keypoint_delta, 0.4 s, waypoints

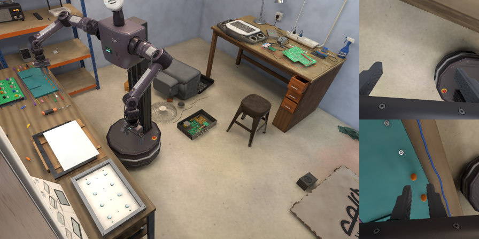R -1012 1232 1754, 1 100 0, 92 -1 38, 22. L -196 1171 1038, 0 100 0, -81 0 58, 110. Base. Camera 2069, 5 69 72, 100 -7 0

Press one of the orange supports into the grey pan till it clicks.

R491513502498499500499500496 L500500500 B500500500
